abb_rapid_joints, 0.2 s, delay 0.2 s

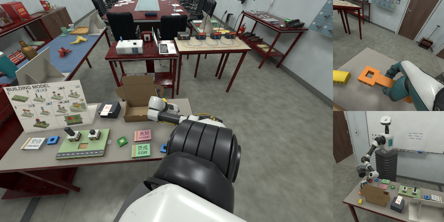R joints -11 46 88 11 -100 153, 249 -623 57, 19 -28 -94, -84 -55 -1, 22, tips 15 30 123, 24 67 125, 7 67 125, -10 41 57, -21 41 52. Torso joints 426. Base. Head -65 48. Camera 26 -74 729, 29 -60 -75, -90 -43 0
MoveAbsJ [-11.3,45.9,88.5,11.4,-99.6,153.4], vmax, fine, tool0;
g_MoveTo 21.8;
Set_thumb [14.9,30.0,123.5];
Set_index [24.0,66.5,124.9];
Set_middle [6.7,67.1,124.6];
Set_ring [-9.7,40.9,57.0];
Set_little [-21.4,40.7,51.9];
Set_torso [426.2];
Set_base [0.0,0.0,0.0];
Set_head [-64.5,48.0];

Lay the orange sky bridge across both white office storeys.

MoveAbsJ [-12.8,44.9,93.6,7.1,-102.3,154.2], vmax, fine, tool0;
g_MoveTo 6.8;
Set_thumb [19.1,63.9,108.5];
Set_index [21.2,46.9,118.0];
Set_middle [5.6,50.3,117.5];
Set_ring [-10.1,43.3,55.7];
Set_little [-21.3,41.5,51.1];
Set_base [0.0,-0.1,0.0];
